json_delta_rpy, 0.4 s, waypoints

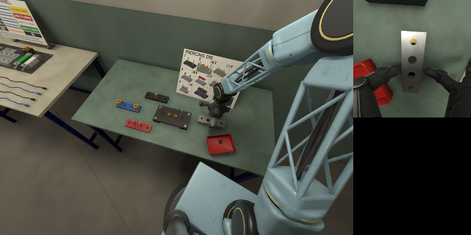R 495 286 43, 0 0 -100, 96 26 0, 57, tips 0 -41 165, 30 124 157, 0 39 167, -30 124 157. Camera -3 239 821, 43 27 -86, 53 -85 0

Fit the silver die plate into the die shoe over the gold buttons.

{"arm": {"position": {"x": 0.2, "y": -0.2, "z": -21.5}, "rotation": {"roll": 0.1, "pitch": -0.2, "yaw": 0.0}, "grip": 0.31, "thumb": {"thumb_x": 0.0, "thumb_y": 5.0, "thumb_z": -7.0}, "index": {"index_x": 0.0, "index_y": -0.1, "index_z": 0.1}, "middle": {"middle_x": 0.0, "middle_y": -5.0, "middle_z": -7.0}, "ring": {"ring_x": 0.0, "ring_y": 0.5, "ring_z": 0.4}}}
